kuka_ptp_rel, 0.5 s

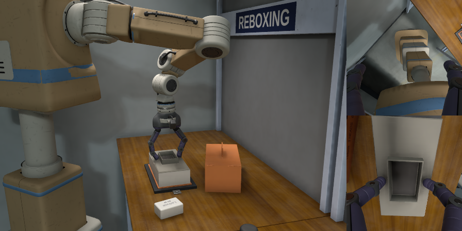R joints 76 63 -109 130 -69 -25 22, 225 -349 80, 0 0 -100, -67 75 0, 61, tips 0 -39 146, 0 39 147. L joints 134 12 -86 112 -84 45 -76, 266 100 424, 0 0 -100, 0 -100 0, 126, tips 0 75 146, 0 -74 147. Torso joints 669. Base. Camera -648 -860 459, 85 47 -24, 48 -88 -2

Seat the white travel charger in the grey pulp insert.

R: PTP_REL {A1 3.87, A2 12.61, A3 1.98, A4 6.83, A5 -3.72, A6 3.74, A7 9.16}
R: GRIP(59.9)
L: PTP_REL {A1 0.03, A2 -0.08, A3 0.05, A4 0.00, A5 0.01, A6 0.02, A7 0.09}
